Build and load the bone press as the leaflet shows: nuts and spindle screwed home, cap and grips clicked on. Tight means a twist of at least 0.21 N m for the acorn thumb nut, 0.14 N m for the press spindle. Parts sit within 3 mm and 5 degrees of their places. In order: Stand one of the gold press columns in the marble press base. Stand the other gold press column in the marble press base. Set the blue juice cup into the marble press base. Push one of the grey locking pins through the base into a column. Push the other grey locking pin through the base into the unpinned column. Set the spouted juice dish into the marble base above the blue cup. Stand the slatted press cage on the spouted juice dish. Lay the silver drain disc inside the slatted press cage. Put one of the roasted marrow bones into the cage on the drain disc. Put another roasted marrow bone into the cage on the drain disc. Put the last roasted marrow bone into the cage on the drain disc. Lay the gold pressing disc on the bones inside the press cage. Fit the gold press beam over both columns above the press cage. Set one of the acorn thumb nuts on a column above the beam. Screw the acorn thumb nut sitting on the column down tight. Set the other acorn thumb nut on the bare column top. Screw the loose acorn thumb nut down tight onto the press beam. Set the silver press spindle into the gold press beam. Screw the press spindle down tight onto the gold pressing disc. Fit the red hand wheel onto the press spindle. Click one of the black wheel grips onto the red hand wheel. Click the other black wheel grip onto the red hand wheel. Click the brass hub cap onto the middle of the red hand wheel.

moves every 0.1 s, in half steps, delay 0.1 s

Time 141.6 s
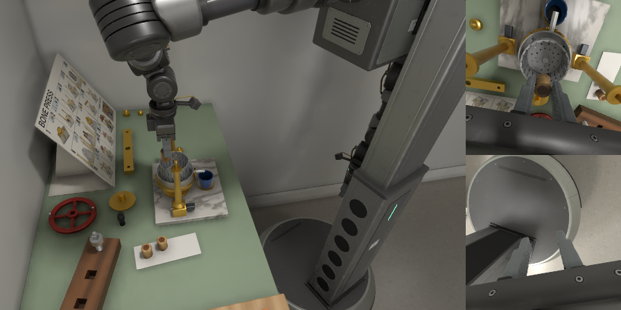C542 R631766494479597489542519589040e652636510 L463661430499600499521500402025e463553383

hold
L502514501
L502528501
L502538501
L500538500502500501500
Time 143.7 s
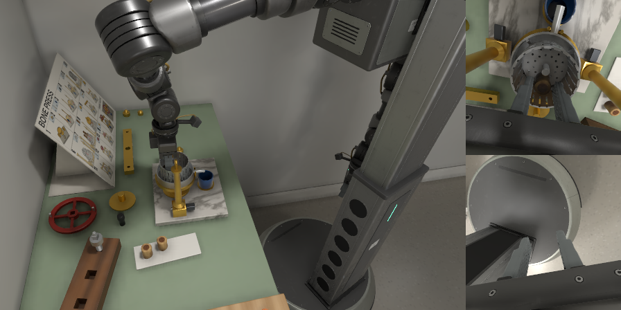C542 R631766494479597489542519589040e652636510 L463673430499600500521500402030e463559386

L494438491498500499514
L471458463499498497500
L452486430
L451506410500498500500
L463518398500498500500
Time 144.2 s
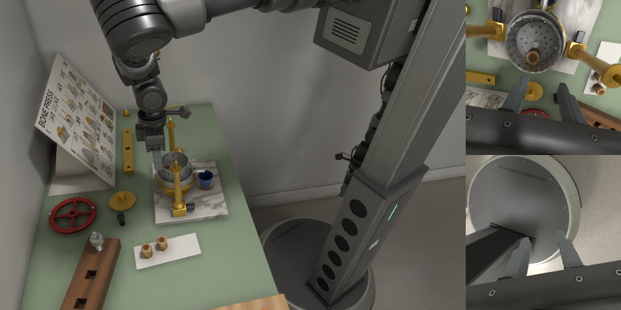C542 R631766494479597489542519589040e652636510 L455665417500600500522500402044e466548378

L481528396
L500532396500498500500
L518536400
L531544406502498501500
L542552418502498501500
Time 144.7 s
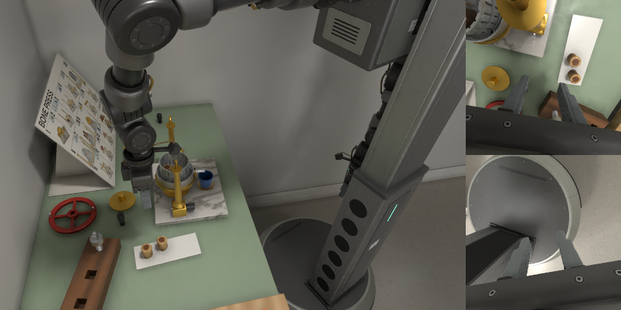C542 R631766494479597489542519589040e652636510 L456674390501600500523500403044e468545374

L546558432500498500500
L535554456
L521546478
L509526494
L503508499
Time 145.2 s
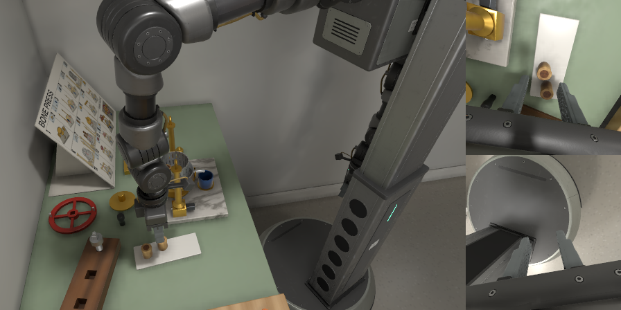C542 R631766494479597489542519589040e652636510 L464687379501600500524500403044e468554375

hold
hold
hold
L498518499499498502500
L497536501
L500542500e495542518
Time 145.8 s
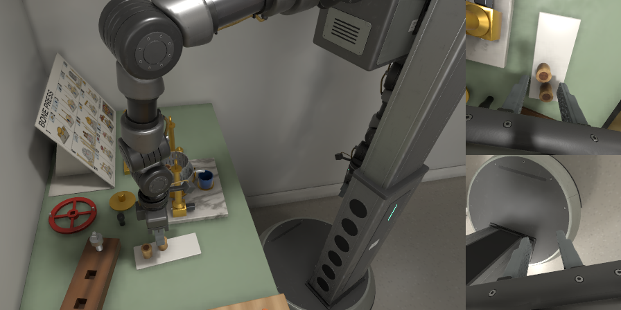C542 R631766494479597489542519589040e652636510 L464689379500600500525500403044e468555375

Re500500500 L498536499
L496522502
hold
hold
L502498501500500500460
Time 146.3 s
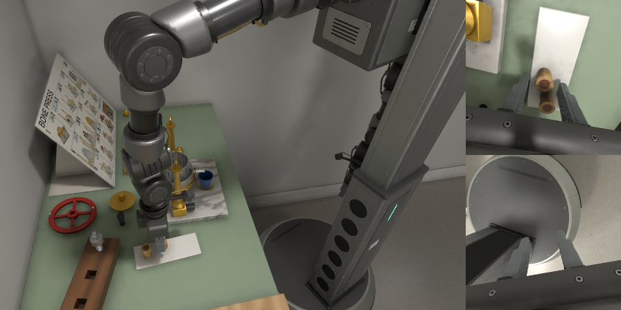C542 R631766494479597489542519589040e652636510 L463696379500600500525500403044e468563379

L502498501500500500460
L500500500500500500460
L500500500500500500468
hold
hold
hold
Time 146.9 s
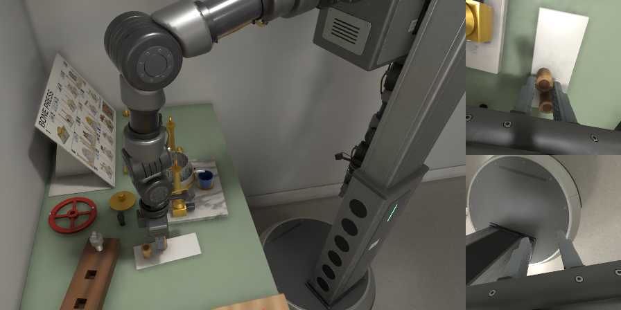C542 R631766494479597489542519589040e652636510 L464695379500600500525500403025e468563379

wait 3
L498478503
L494454510502496501500
L483434527502486501500
L474424545500474500500
L471420560500466500500
